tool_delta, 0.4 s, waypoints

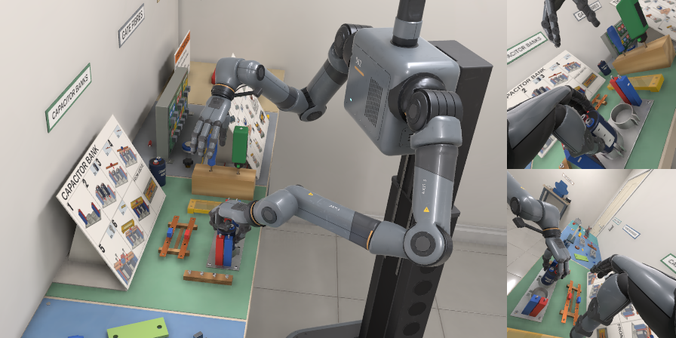R -57 817 1434, -8 98 -19, -34 -21 -92, 96, tips 17 -13 122, 29 106 123, 6 107 125, -18 107 121. L -9 979 1279, -23 96 18, 77 30 -56, 45, tips 17 -14 124, 26 -76 125, 6 -76 124, -13 -42 57. Base. Camera 1056, 3 52 85, 100 -6 0

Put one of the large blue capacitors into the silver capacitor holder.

R500500500t500500500i500500500m500500500r501496501 L499502503500500500485t502472494i499513498m500513496r500500500 B500500500
